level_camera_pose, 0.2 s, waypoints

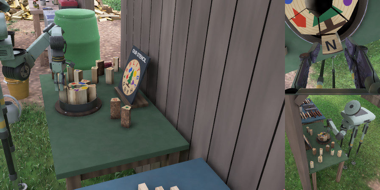R -430 640 1379, 0 100 0, -3 0 -100, 56. Base. Camera 775, 2 44 90, 100 -4 0
R392660595500600500497500400056 B500500500

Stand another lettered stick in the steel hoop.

R393654598500600500504500400070
